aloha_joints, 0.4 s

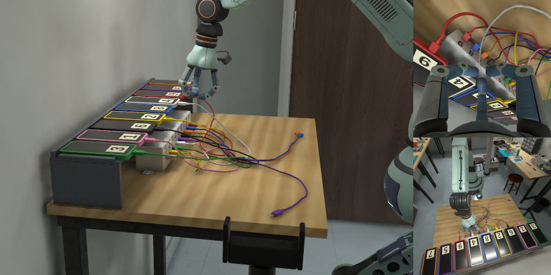R joints 12 27 82 8 51 -124, 574 -104 130, 18 3 -98, -30 95 -2, 16, tips 0 -16 133, 14 8 133, -14 8 133. Torso joints 198. Base. Camera 321 1302 474, 15 -94 -31, -99 -16 1
[0.207, 0.479, 1.429, 0.137, 0.892, -2.157, 0.11, 0.000, -0.016, 0.133, 0.014, 0.008, 0.133, -0.014, 0.008, 0.133, 0.198, 0.000, 0.000, 0.000]

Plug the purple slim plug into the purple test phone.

[0.165, 0.348, 1.568, 0.124, 0.893, -2.149, 0.11, 0.000, -0.015, 0.133, 0.015, 0.008, 0.133, -0.014, 0.007, 0.133, 0.198, 0.000, 0.000, 0.000]
